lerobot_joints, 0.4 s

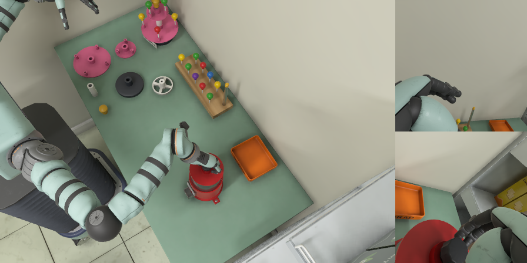R joints 50 105 -42 104 98 -96 109, 445 -547 236, 0 1 -100, 51 -86 -1, 35, tips 13 16 105, 18 64 105, 2 63 105. L joints 94 44 -23 113 -134 97 -105, 405 -28 523, -6 -85 -53, -100 8 -2, 81, tips 13 10 103, 18 -89 104, 3 -89 105. Torso joints 267. Camera 201 -787 1335, 25 30 -92, 75 -66 0
{"right_j1.pos": 50.2, "right_j2.pos": 105.1, "right_j3.pos": -42.4, "right_j4.pos": 103.7, "right_j5.pos": 98.3, "right_j6.pos": -95.6, "right_j7.pos": 109.4, "right_grip.pos": 44, "right_thumb_x.pos": 13.3, "right_thumb_y.pos": 16.0, "right_thumb_z.pos": 104.5, "right_index_x.pos": 17.6, "right_index_y.pos": 64.3, "right_index_z.pos": 105.5, "right_middle_x.pos": 2.4, "right_middle_y.pos": 63.3, "right_middle_z.pos": 105.1, "left_j1.pos": 93.7, "left_j2.pos": 43.8, "left_j3.pos": -23.1, "left_j4.pos": 113.0, "left_j5.pos": -133.8, "left_j6.pos": 97.2, "left_j7.pos": -105.3, "left_grip.pos": 100, "left_thumb_x.pos": 12.7, "left_thumb_y.pos": 10.2, "left_thumb_z.pos": 103.3, "left_index_x.pos": 17.8, "left_index_y.pos": -89.0, "left_index_z.pos": 104.3, "left_middle_x.pos": 3.4, "left_middle_y.pos": -89.5, "left_middle_z.pos": 105.3, "t1.pos": 266.6}

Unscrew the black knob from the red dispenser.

{"right_j1.pos": 65.5, "right_j2.pos": 92.9, "right_j3.pos": -52.3, "right_j4.pos": 94.9, "right_j5.pos": 115.6, "right_j6.pos": -136.5, "right_j7.pos": 158.6, "right_grip.pos": 15, "right_thumb_x.pos": 12.8, "right_thumb_y.pos": 25.6, "right_thumb_z.pos": 102.7, "right_index_x.pos": 17.6, "right_index_y.pos": 56.6, "right_index_z.pos": 104.5, "right_middle_x.pos": 3.4, "right_middle_y.pos": 59.5, "right_middle_z.pos": 104.2, "left_j1.pos": 93.8, "left_j2.pos": 43.8, "left_j3.pos": -23.1, "left_j4.pos": 113.1, "left_j5.pos": -133.8, "left_j6.pos": 97.4, "left_j7.pos": -105.1, "left_grip.pos": 100, "left_thumb_x.pos": 12.7, "left_thumb_y.pos": 10.2, "left_thumb_z.pos": 103.3, "left_index_x.pos": 17.8, "left_index_y.pos": -89.0, "left_index_z.pos": 104.3, "left_middle_x.pos": 3.4, "left_middle_y.pos": -89.5, "left_middle_z.pos": 105.3, "t1.pos": 266.5}
